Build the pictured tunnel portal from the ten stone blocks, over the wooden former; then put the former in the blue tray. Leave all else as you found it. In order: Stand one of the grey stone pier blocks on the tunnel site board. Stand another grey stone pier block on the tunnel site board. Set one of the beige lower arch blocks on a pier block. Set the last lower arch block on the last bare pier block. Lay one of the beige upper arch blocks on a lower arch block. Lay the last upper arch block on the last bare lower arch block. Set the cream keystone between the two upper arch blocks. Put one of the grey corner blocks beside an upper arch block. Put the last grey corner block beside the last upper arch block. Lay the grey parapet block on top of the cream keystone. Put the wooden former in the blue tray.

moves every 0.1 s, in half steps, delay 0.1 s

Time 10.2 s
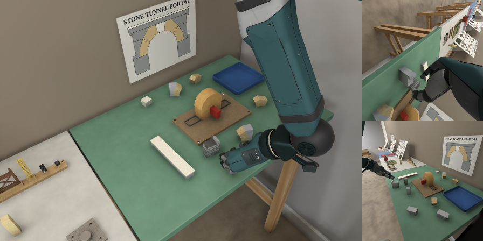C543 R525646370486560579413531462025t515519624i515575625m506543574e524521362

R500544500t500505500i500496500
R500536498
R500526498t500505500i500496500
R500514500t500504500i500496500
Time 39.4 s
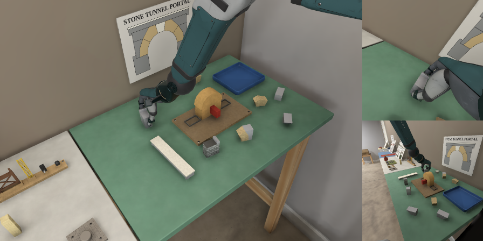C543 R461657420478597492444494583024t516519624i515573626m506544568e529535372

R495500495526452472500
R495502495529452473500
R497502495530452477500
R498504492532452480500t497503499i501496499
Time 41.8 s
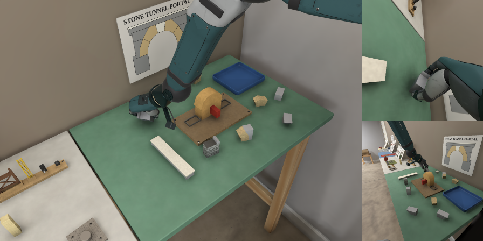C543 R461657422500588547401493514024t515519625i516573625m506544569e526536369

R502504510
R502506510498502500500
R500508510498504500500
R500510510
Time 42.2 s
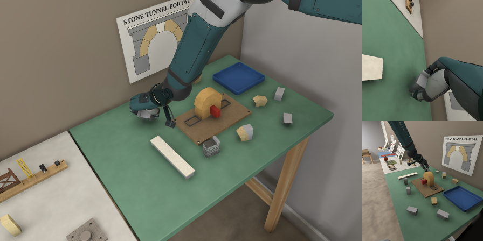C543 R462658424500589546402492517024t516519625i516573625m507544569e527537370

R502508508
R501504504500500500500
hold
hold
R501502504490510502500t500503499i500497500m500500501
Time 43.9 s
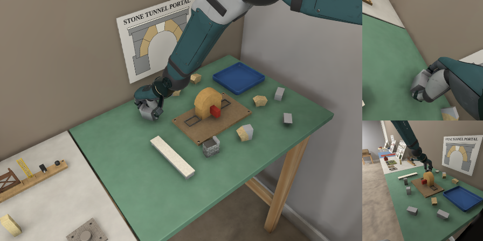C543 R463659428499599516416491553025t515519624i516573626m507544570e529539373

Rm500500502
R502506502
hold
Rt500501500i500498500m500500501
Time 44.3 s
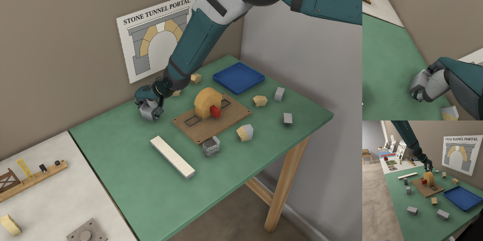C543 R463659428499599515416491554025t516518624i516573626m507544570e530539373

Ri500499500
R502504500t500499500i500501500m500501500
R502502500t500497500i500503500m500500501
R502500500t500496500i500504500
R502496500500500500500
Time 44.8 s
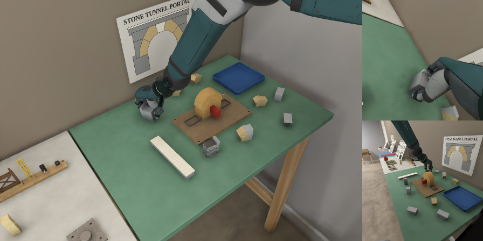C543 R463659428499599515416491554028t516517625i516575626m506544570e530539373

R500492500t500496500i500506500
R500486502t500496500m500500502
R500486500502498498500
R498488498503492493500m500500502
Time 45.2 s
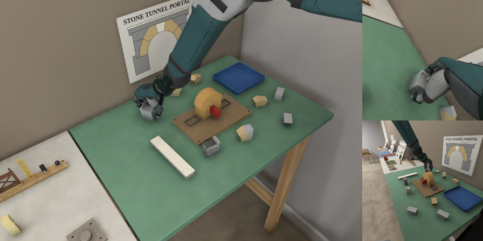C543 R464657428499599515416491554035t515512625i516581626m506544572e530537373

R495492497503486487500
R495494497504482483500m500500501
R495496497503482485500
R498498498502490491500
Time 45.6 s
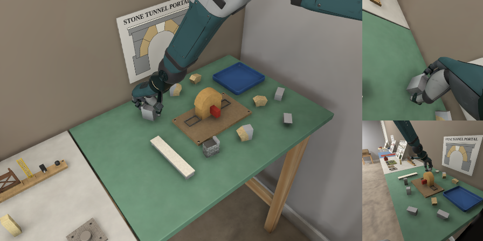C543 R463656427507598518410498544037t515511625i516582626m506544574e529536373

hold
hold
R500498498500498500500t500505500i500495500
R499496496
R497496497
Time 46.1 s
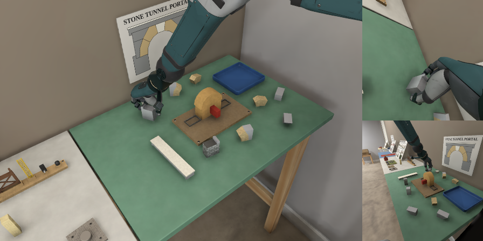C543 R463656427509598519409500542036t515512625i516581626m506544574e529536372

Rt500504500i500494500
Rt500504500
Ri500494500
Rt500504500i500494500
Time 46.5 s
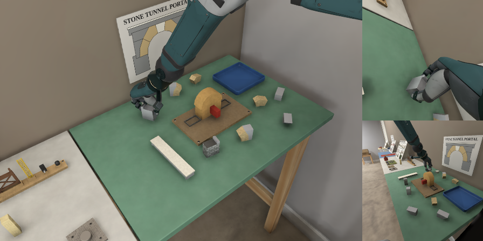C543 R463655427509598519409500541027t516517625i516574626m506544574e529535372

Rt499500500i500498500
R502500500502498498500t500503499i500496499m500500499
R502500500505490497500m500500497
R502502498513482495500t500506499i500495499
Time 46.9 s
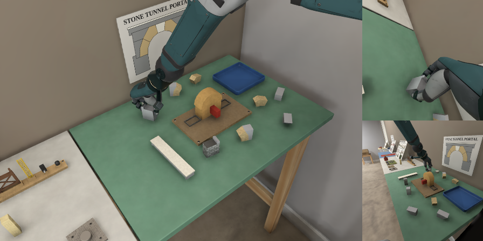C543 R463655427509598520408501540025t515518624i515572626m507544573e529535372

R501504494525470492500m500500497
R500504492537458490500t500505500
R502506491543454492500
R504506491546460494500
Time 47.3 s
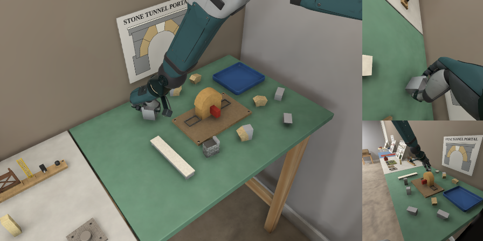C543 R463656427507591542401500517025t515518624i515572626m507544570e528535371

R505506493536470498500
R503504495526480498500
R502504500514490499500
R500502500
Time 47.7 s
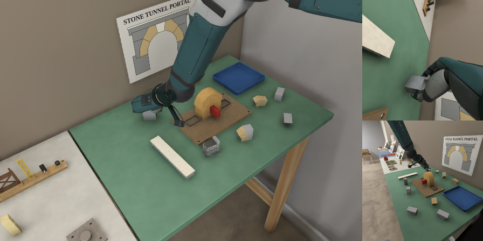C543 R463656426498578563400500497024t515518625i515572626m507544570e527536370

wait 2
Rt500503500i501496500m500500499
Rt500501500i500499500m500500499
Rt500499500i500501500m500500501
Rt500497500i500503500m500500501
Rt500495500i500505500
Rt500493500i500509500m500500502
Rt500497500i500507500m500500503
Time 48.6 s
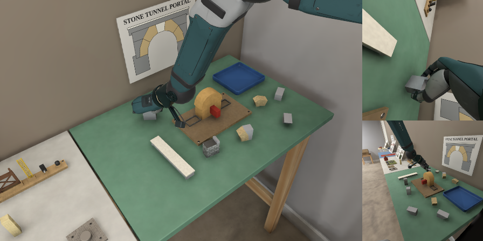C543 R463656426498577563400500497029t515516625i515575626m507544570e527536370

Ri500504500
Rm500500502
hold
hold
R500486500
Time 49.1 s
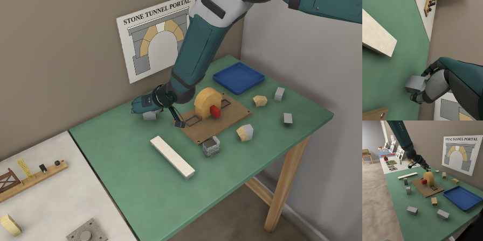C543 R463656426498577563400500497035t515513625i515581626m507544574e527536370

R500472500498502500500t500505500i500495500
R500466500493508506500
R500472502485516514500
R501476504475530526500t500504500i500495500
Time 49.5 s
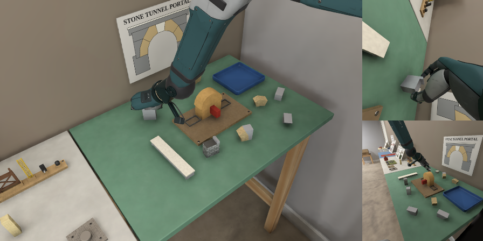C543 R463652426498579562400499499030t515516625i515578626m507544574e527532370

R501480506465542535500t500503499i500495499
R502480508458548540500t501513498i502485497m500500498
R506482507455550545500t500502500i500499500m500500501
R505482505455552547500
